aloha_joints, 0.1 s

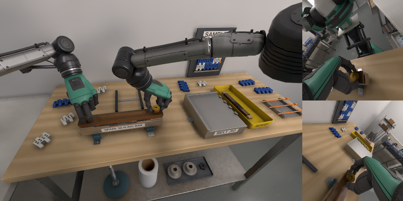R joints 118 20 -114 91 88 -103 145, 517 -123 951, 0 0 -100, 18 -98 0, 26, tips 14 24 125, 24 65 125, 6 65 125, -10 43 56, -22 41 51. L joints 100 25 -94 59 125 -105 -117, 517 128 949, 2 -1 -100, 91 42 1, 24, tips 15 -25 124, 24 -66 126, 5 -63 125, -10 -43 56, -22 -42 51. Torso joints 232. Base. Head -12 31. Camera 149 -19 1294, 76 -17 -63, -20 -98 3
[1.743, 0.440, -1.648, 1.035, 2.189, -1.839, -2.051, 0.25, 0.015, -0.025, 0.124, 0.024, -0.066, 0.126, 0.005, -0.063, 0.125, -0.010, -0.043, 0.056, -0.022, -0.042, 0.051, 2.051, 0.350, -1.996, 1.593, 1.527, -1.806, 2.525, 0.27, 0.014, 0.024, 0.125, 0.024, 0.065, 0.125, 0.006, 0.065, 0.125, -0.010, 0.043, 0.056, -0.022, 0.041, 0.051, 0.232, 0.000, 0.000, 0.000, -0.202, 0.549]

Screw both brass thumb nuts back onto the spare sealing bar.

[1.736, 0.486, -1.633, 1.077, 2.206, -1.784, -1.946, 0.31, 0.016, -0.021, 0.124, 0.024, -0.071, 0.126, 0.005, -0.067, 0.125, -0.010, -0.043, 0.057, -0.021, -0.041, 0.052, 2.062, 0.378, -1.997, 1.649, 1.481, -1.769, 2.442, 0.32, 0.015, 0.021, 0.124, 0.024, 0.070, 0.125, 0.006, 0.070, 0.125, -0.010, 0.043, 0.056, -0.021, 0.041, 0.051, 0.232, 0.000, 0.000, 0.000, -0.201, 0.549]
